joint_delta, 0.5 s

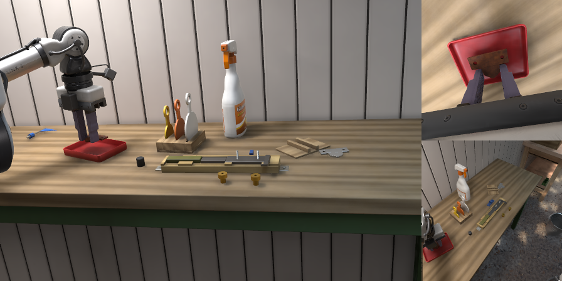R joints -117 84 77 104 -87 -104 159, 438 452 46, 0 0 -100, 57 -83 0, 28. Torso joints 529. Base. Camera 342 -650 401, 32 88 -35, 92 -37 -9

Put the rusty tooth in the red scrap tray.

R500448505504552493508492 T499 B500500500
